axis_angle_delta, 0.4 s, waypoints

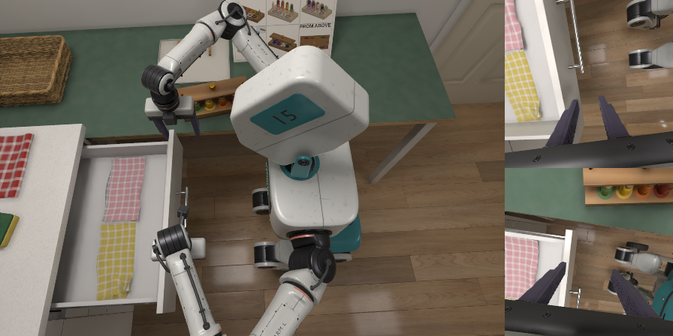R 414 -183 163, 0 1 -100, -100 -2 0, 90. L 398 197 102, 14 0 -99, -99 -2 -14, 40. Base. Camera 187 315 1002, 0 -40 -92, -100 3 -2

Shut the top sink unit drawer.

left position: -2.6 -10.7 -3.6; rotation: 0.03 -1.00 0.00 27.6; gripper: 3.7
base: 0.0 0.0 0.0
